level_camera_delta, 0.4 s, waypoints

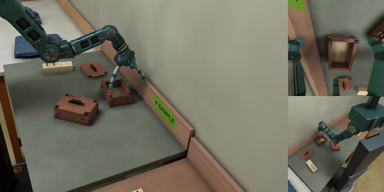R -45 736 1206, 0 100 1, -100 0 10, 148, tips 0 -95 146, 82 48 146, -82 47 147. Base. Camera 860, 4 56 82, 100 -7 0

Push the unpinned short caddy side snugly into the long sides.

R460538535500506500500t500507504i493496504m507496504
